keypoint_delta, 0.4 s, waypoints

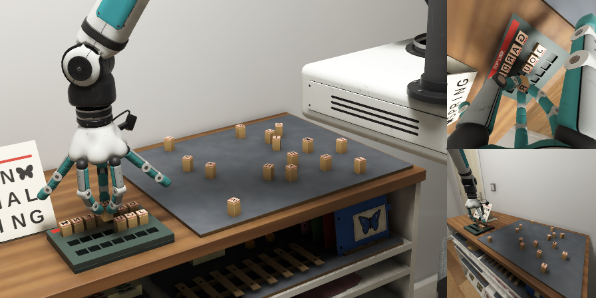R -231 517 1092, 0 100 0, 14 0 -99, 17, tips 0 -15 147, 111 -36 131, 11 15 147, -10 13 147, -108 -35 133. Base. Camera 1444, -2 36 93, 100 4 0

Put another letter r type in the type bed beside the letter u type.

R500523502501501495500501504t500501499i499501501m500500500r500500500l497499498 B500500500
